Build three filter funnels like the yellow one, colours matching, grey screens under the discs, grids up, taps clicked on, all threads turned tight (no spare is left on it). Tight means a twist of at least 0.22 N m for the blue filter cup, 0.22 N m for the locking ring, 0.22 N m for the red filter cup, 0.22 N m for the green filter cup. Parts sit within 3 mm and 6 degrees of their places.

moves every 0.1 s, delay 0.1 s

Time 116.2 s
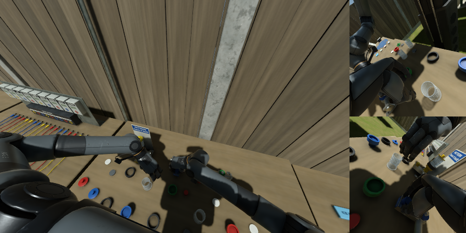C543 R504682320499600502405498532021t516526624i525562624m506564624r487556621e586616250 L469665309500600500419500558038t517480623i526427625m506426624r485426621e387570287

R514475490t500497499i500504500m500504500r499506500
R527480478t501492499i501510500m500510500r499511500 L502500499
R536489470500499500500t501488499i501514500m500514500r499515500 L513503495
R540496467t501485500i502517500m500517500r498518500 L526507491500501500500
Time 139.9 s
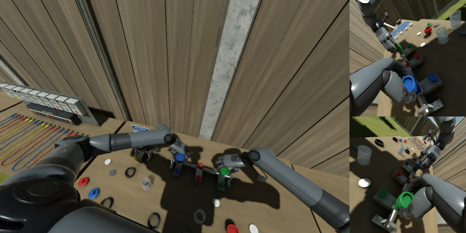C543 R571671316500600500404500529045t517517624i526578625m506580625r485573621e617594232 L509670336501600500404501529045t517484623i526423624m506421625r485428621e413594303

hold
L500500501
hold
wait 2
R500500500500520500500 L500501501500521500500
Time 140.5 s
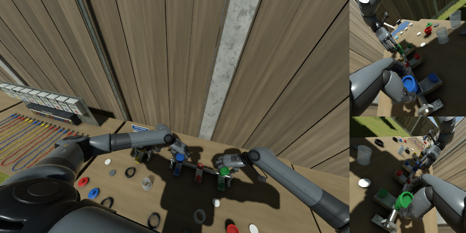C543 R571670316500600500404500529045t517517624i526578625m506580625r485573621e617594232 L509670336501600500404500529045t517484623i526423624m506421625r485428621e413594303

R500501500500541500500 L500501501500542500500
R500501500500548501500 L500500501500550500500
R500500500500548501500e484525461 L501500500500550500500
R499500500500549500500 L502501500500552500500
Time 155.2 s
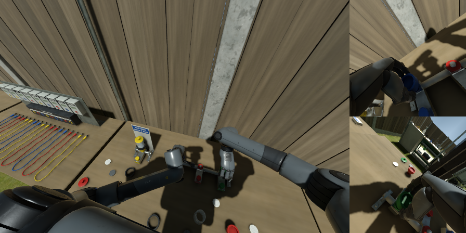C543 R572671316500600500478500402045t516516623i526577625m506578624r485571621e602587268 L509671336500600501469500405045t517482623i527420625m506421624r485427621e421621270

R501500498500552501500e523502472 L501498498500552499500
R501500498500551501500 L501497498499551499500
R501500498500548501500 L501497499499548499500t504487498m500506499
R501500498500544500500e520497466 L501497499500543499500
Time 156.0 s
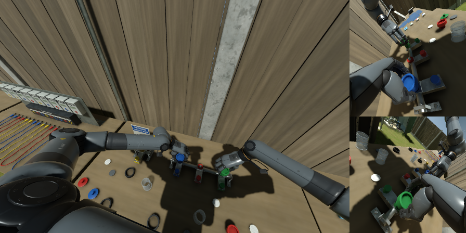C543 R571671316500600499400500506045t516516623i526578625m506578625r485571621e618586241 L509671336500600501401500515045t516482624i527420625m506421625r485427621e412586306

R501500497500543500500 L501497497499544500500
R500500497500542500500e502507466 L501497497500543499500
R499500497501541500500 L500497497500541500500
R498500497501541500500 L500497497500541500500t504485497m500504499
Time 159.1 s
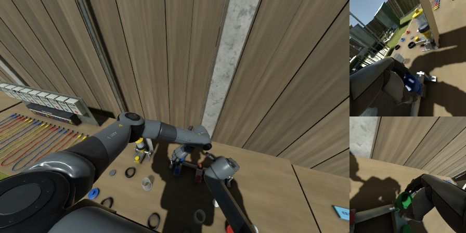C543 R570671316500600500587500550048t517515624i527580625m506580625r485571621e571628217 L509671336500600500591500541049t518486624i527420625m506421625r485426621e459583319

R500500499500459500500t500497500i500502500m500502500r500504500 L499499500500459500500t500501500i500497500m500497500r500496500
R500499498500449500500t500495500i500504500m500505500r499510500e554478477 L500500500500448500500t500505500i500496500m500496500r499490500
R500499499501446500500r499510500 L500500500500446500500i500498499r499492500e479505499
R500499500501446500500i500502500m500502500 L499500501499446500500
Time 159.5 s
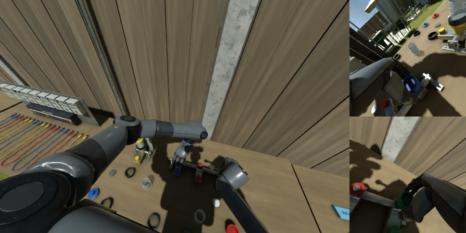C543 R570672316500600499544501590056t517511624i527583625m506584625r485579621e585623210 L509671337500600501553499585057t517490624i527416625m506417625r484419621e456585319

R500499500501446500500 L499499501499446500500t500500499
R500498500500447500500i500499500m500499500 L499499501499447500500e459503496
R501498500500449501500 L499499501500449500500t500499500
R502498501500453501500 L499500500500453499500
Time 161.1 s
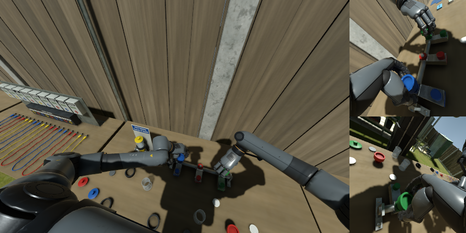C543 R572671316499600500422500437058t517509624i527584625m506584625r484584621e611588256 L509671336500600499416499446058t517491624i527416625m506416625r484416621e407601290

R499499501500446499500e477495531 L500500500501446500500
R499499502500446499500 L501500500501446501500
R500499502500446498500 L501501500501446501500
R499499501500446498500 L501500500501446501500e556524480
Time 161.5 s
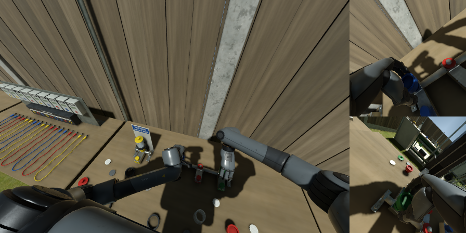C543 R571672316499600500490500401058t517509624i527584625m506584625r484584621e602587268 L509671336501600500480500402058t517491624i527416625m506416625r484416621e420621271

R499499502500447499500e494488512 L501500500500447501500e556515491
R499499501500462499500 L502499500500462501500e540507500
R499499501500483499500 L501499499500483501500
R499500500
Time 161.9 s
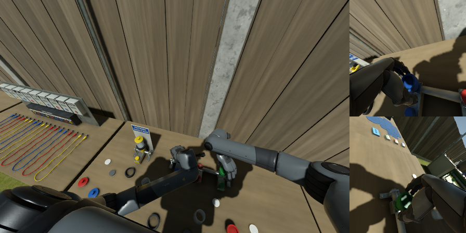C543 R571671317499600500551500414058t517509624i527584625m506584625r484584621e598583273 L509671336501600500542499409058t517491624i527416625m506416625r484416621e440628266

hold
Rt500501500m500499500r500499500 Li500501500m500501500r500501500
R500500500500501500500t500507500i499494500m500493500r501493500 L501500500501501501500t500494500i499507500m500507500r501507500
R501500500500502500500t500512500i499489500m500489500r501489500 L501500500501502501500t500489500i499511500m500511500r501511500
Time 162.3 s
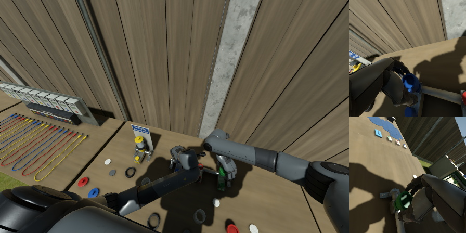C543 R571671317500600500551500414057t517510624i527583625m506584625r484583621e599583273 L509671336501600500542500409058t517491624i527417625m506417625r484417621e442628266

R500500500500503500500t500504500i500499500m500499500r500495500 L500500500500503500500t500497500i500501500m500500499r500505500
R500500500500503500500t501508499i500497499m500500499r500498500 L500500499499503499500t500496499i500502500m500498499
R500500500500503500500t502513498i500494499m500498499 L501500499500503499500t500491498i500505499m500500499
R500500499500504500500t502514498i499492499m500495499 L501500500500504500500t500489498i499507499
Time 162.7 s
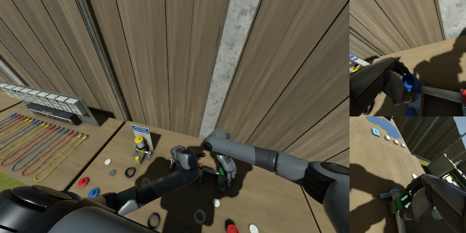C543 R571671317500600500548500412047t516516623i526579625m506580624r485576621e599583273 L509671336501600500539500408048t517484623i527419625m506420624r485423621e441628266

R500500499500517500500t502515498i499490499m500493499r500498500e500500500 L501499500500517500500t501486498i499511499m500506500r500501500
R501500499500537500500r500497500 L500499500500537500500i499512499m500506499r500504500
R501500499500549500500t502516498 L500499499500549499500m500506499r500505500e447482515
R501500498500552501500 L500498499500552499500t502486498
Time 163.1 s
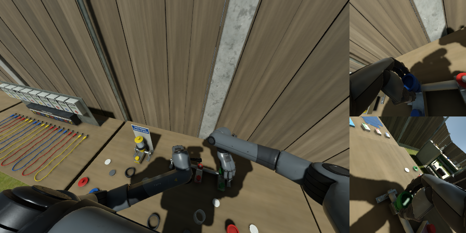C543 R571671317500600500513500401045t516516623i526578625m506578624r485574621e599584272 L509671336500600500503500400045t516482623i527420625m506421624r485425621e432626267

R501500498500552501500 L500498498500552499500
R501500498500552501500e519502478 L501498498500552499500e459462534
R501500498500552501500 L501497498500552499500
R501500497500552501500 L501497498500552499500
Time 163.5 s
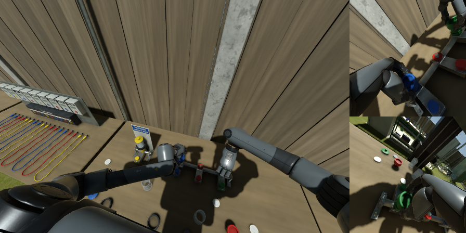C543 R571671316500600500440500420045t516516624i526578625m506578625r485573621e605586264 L509671336499600501432500426045t516482623i527420625m506421624r485428621e412613278

R501500497500548501500e524498465 L501497498499548499500
R500500497500542501500 L501496498499542499500
R500500497500539500500 L501496498500538499500
R500499497500539500500 L500497498500538499500t504487498
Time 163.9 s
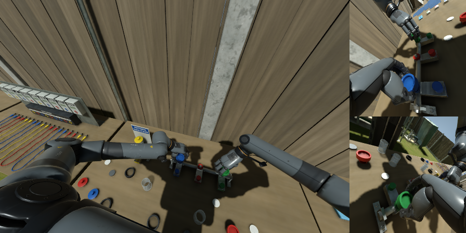C543 R571671316500600499403500476045t516517624i526578625m506578625r485573621e614586251 L509672336500600501401500486045t515482623i527420625m506421625r485428621e407592298

R500500497501540500500 L500497498500539500500
R500500497501540500500e514490470 L501496498500540500500
R500500497501540500500 L501496497499542500500
R500500497501541500500e508497470 L501497497499543500500
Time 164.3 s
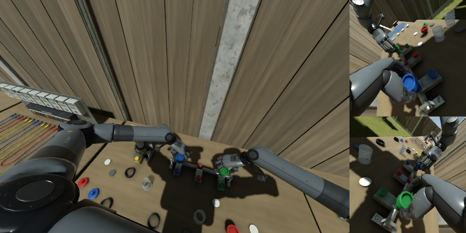C543 R571672316500600499406501534045t516517624i526579625m506579625r485573621e620584238 L508672337500600501409500542045t517482623i527420625m506421625r485428621e416583310

R499500497501540500500e501513465 L500497497499541500500
R498500497501539501500 L500496496500540500500
R497500497501539500500 L500497496500541501500
R497500498501543500500e471550459 L499497496500545501500
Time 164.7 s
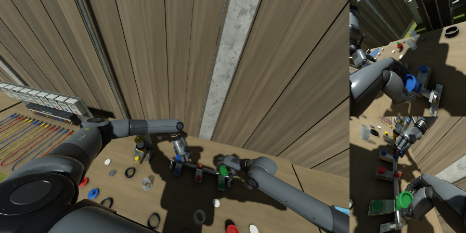C543 R571672315499600499441501581045t516517624i526579625m506579625r485573621e621587224 L509671337501600501449500586045t517483623i526421625m506422625r485428621e429585315

R497500498501548500500 L499497497500549501500t504484498
R498499498501551499500 L499498497500551501500
R498500499500553499500e444551484 L499498497500552501500e539496504
R498500499500553499500 L498498498501553501500
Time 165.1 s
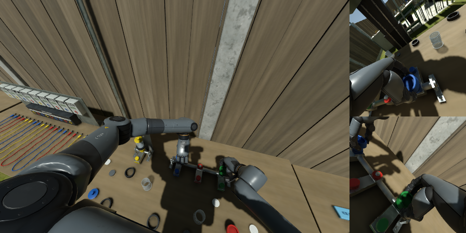C543 R570672316498600499508501600045t516517624i526579625m506579625r485573621e605609210 L509672337502600500518499598045t518484624i526422625m506423624r485428621e447586318

R498500499500552499500 L498498498501553501500
R498500500500552498500e444529519 L498498499501553501500e519493501
R498499500499548498500 L499498499501548501500t501484498i499508499m500502500
R498499500499529499500 L499498499501530502500t500483497
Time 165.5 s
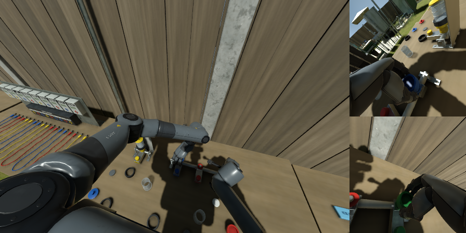C543 R570672316499600500575501566045t516517624i526579625m506579625r485573621e582625212 L509671336502600500581499558045t519485624i526422625m506424624r485428621e458583319

R498499499500510499500
R499499499
hold
Rt502511498i499493499m500495499 Lt500488498i500506499
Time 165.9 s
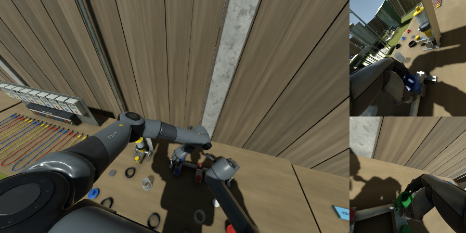C543 R570672316499600500585501552045t516517624i526579625m506579625r485573621e574628216 L509671336501600500590500544045t518484624i526422625m506423625r485428621e459582319

R499499499500501500500t501503500i500498500m500499500 L499498500501501500500t500497500i500502500m500501500
R499499499500503500500t500499500i500501500m500501500r500501500 L499498500501502500500t500501500i500499500m500499500r500499500
R499499499500503500500t500499500i500501500m500501500r500502500 L499498500501503501500t500501500i500499500m500498500r500498500
R499500500500498500500t500498500i500502500m500502500r500503500 L499499500500498501500t500501500i500498500m500497500r500497500
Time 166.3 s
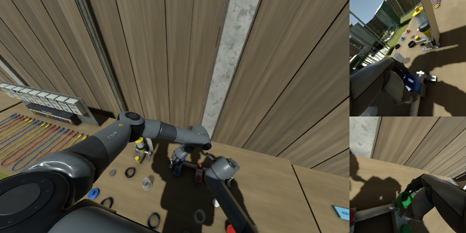C543 R570672316499600500586501550048t516516624i527581625m506580625r485573621e573628217 L509671336501600500591499542048t518486624i526421625m506423625r485428621e459582320

R500500500500478500500t500497500i500502500m500502500r500503500e523493488 L500499500500478500500t500502500i500497500m500497500r500497500
R500500499500459499500t500493500i500505500m500505500r499508500 L500499500500459500500t500505500i501494500m500495500r499492500
R501499498501450499500t500495500i500503500m500505500r499508500e552476478 L499500500500450501500t499505500i500497500r499490500e486506499
R501499499501448500500i500501500m500502500 L499500500499448500500t499503500m500497500
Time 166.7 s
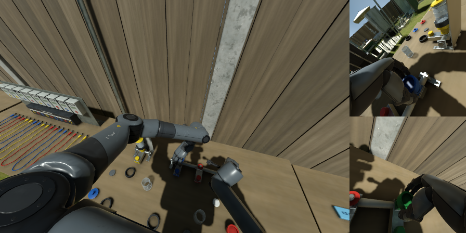C543 R570672316500600500561500579056t516511624i527584625m506584625r484579621e582625213 L509671337500600501568499573056t518490624i527416625m506418625r485421621e458584319

R500499499500448501500m500499500r500503500 L499499500499448500500t499500500
R500499500500448501500e556455506 L499499501499448500500r500499500e466503498
R499498500501448500500 L499500501499448500500
R500498500501449500500 L499500501500450500500
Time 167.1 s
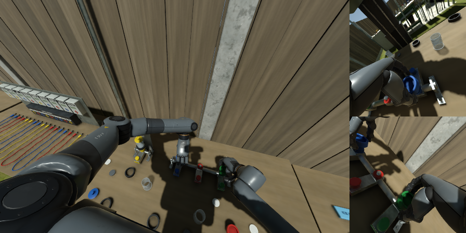C543 R570672316500600499489501599058t516510624i527585625m506585625r484584621e605610210 L509671337500600501498499600059t517491624i527416625m506416625r484415621e447586319

R502498500500454501500 L499500500500455500500e458500492
R503498500500460501500 L499499500500459499500
R503499501500463500500 L499500499499461499500
R503499501500462500500 L499500499499462499500
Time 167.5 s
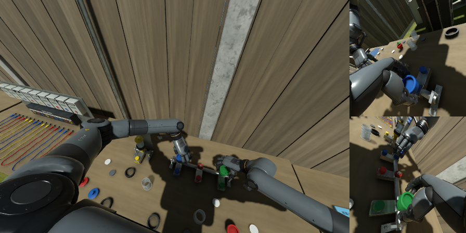C543 R571672315500600500431500572058t516510624i527585625m506584625r484584621e621588225 L509671337500600501437499578058t517491624i527416625m506416625r484415621e430586316

R501498501500462500500 L499500499500462500500e469493489
R499498501500460501500 L500500500501461500500
R499499500500459501500 L500500499500460500500
R499498501500459500500 L500500498500460499500e474511477
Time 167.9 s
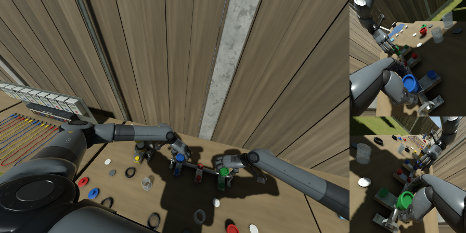C543 R571672316500600500403500523058t516510624i527584625m506584625r484584621e621582238 L509671337499600500405499530058t517491624i527416625m506416625r484415621e417584311

R500499501499459499500 L500500497500461499500
R500499501499460499500 L500501496500461499500e482535463
R499499501500457500500 L501501497500459500500e490546456
R500499501500452500500 L501501498501454501500
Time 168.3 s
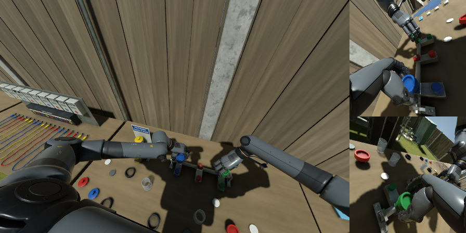C543 R572672316500600500406500465058t516510624i527584625m506584625r484584621e615585251 L509671336500600499404500472058t517491624i527416625m506416625r484415621e408591299

R500500501500449499500 L501501499501449501500
R500500501500448498500 L501501500501448501500
R500499501500449499500 L500501500501448501500e535542459
R500499502500449499500 L500501500501448501500
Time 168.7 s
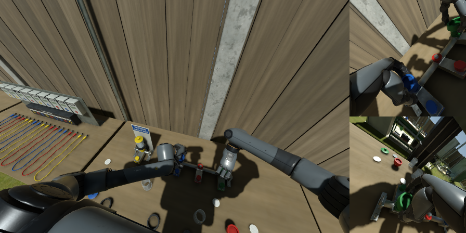C543 R571672316499600500455500411058t516510624i527584625m506584625r484584621e605586264 L509671336501600499448499414058t517491624i527416625m506416625r484415621e412613279

R499500502500461499500 L500500499501461501500
R499500501500482499500 L501500499501482501500
R500500500500496499500
hold
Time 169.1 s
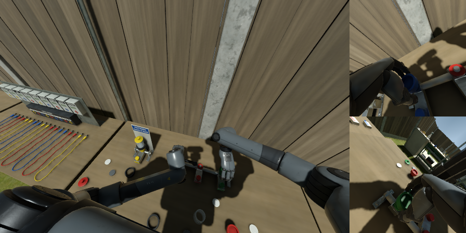C543 R571672317499600500498500400058t516510624i527584625m506584625r484584621e600586270 L509671336501600500491500400058t517491624i527416625m506416625r484415621e425623269

Ri500501500m500499500r500499500 L500500499500500501500t500501500m500501500
Rt501506500i500495500m500494500r501494500 Lt500495500i499505500m500506500r501506500
R500500500500502500500t501511500i499489500m500488500r501489500 L500499500500502500500t500490500i499511500m500511500r501512500
R500500500500503500500m500495500r500495500 L500499500500503500500t500490500i500503500m500505500
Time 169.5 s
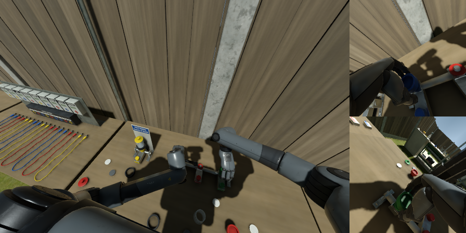C543 R571672317500600500497500400052t517512624i527582625m506581625r484580621e600586270 L509671336500600500491500400054t517489624i527418625m506419625r484419621e426624269

R500500499500503500500t500498500i500495500r500495500 L500500499500503500500t500500499i500500499m500500499r500503500
R500499499500502500500t500504499i500497499m500497499r500496500 L500500498500503500500t500495499i500504499m500501499
R500499499500503500500t501514497i499492498m500494498 L501499498500503500500t501486498i499510499m500505499
R500500500500514500500t502524495i499488497m500492498e504498498 L501499499500514500500t501481497i499513499m500507499e486492508
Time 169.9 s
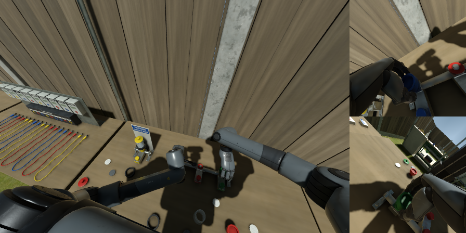C543 R571672316500600500494500400047t516514624i526577625m506578625r485573621e600586270 L509671336500600500487500401047t517483623i527419625m506420625r485425621e424623269

R500500499500532500500t503524495i499488498 L501499499500531499500
R500499499500543500500t503525495i499486498m500491498r500498500 L500498499500542499500t502479495i499516497m500511498r500505500
R500499499500546501500 L500498499500544499500t503479495m500512498e467466532
R500499498500547501500 L501498499500544499500i499516498
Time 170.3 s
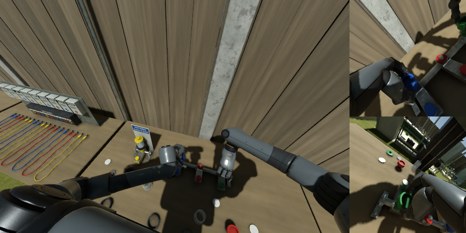C543 R572672316500600500448500414044t516516623i526577625m506577625r485571621e604586266 L509671336500600500444500417044t516481623i527420625m506421625r485427621e415616275

R500499498500547501500e523498470 L501497498500545499500m500511498
R500499498500546501500 L501497498500544499500
R500499498500544501500 L500497498500542499500
R500499498501542500500 L500497499500540499500t505478495
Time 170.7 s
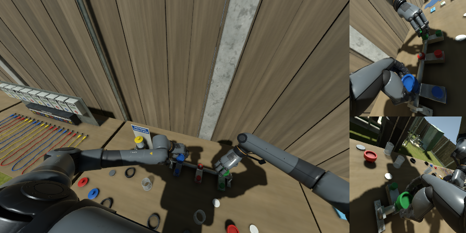C543 R571672316500600499406500467044t516516623i526577625m506578625r485570621e613586253 L509672336500600500405500469044t515482623i526421625m506422625r485429621e407598293

R500499498501541500500 L500497499500538499500
R500499498500539501500e514491472 L500497499500537500500
R500499499500532501500 L501496498500531500500
R500499499500524500500t505523496m500490498 L501496497499525499500
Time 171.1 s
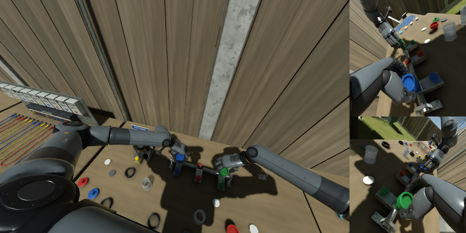C543 R571672316499600499403500525044t515517623i526577625m506578625r485570621e620584240 L508672337500600501403499524044t517482623i526421625m506422625r485429621e413583309

R500499498501521500500 L500496497499521499500
R500499498501521500500 L500496497500521500500
R500499498500521500500 L500497497500521500500
R500499498500520500500 L500497497500521500500
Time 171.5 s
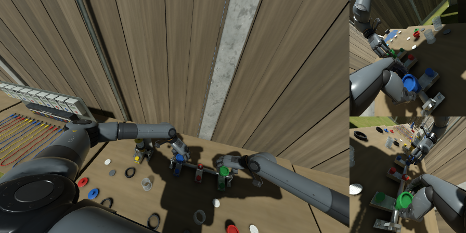C543 R571672315500600500416500554044t517516623i526577625m506578625r485570621e622582233 L509672336500600501416500554044t516482623i526421625m506422625r485429621e420584312

R500499498500521500500 L500497497500521500500
R500499498500521500500 L500497497500521500500
R500499499501521500500 L499497497500521500500
R500499499501520500500 L499497497500520500500
